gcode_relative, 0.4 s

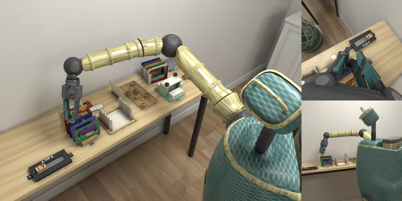R 851 -121 193, -6 50 -86, 99 11 0, 21. Base. Camera 327 723 1179, 13 -72 -68, -97 -23 6

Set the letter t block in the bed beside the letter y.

G91 G1 X20.7 Y90.1 Z-13.2 A0.1 B0.3 C26.1 S16.2
